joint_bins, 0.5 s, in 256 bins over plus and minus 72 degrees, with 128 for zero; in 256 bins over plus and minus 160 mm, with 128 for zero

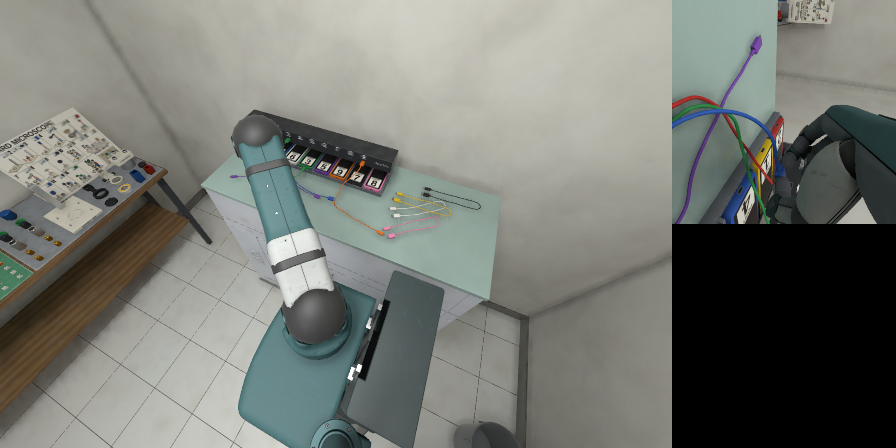R joints 44 59 83 -25 -63, 583 -539 78, 5 -79 -61, 100 2 5, 2, tips 15 34 107, 19 56 109, 6 45 63. Torso joints 863. Base. Head -66 55. Camera -31 107 784, 23 -52 -82, -91 -41 0

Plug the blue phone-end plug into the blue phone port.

130 145 102 143 136 0 128 128 128 128 128 128 128 128 128 128 128 128 128 128 128
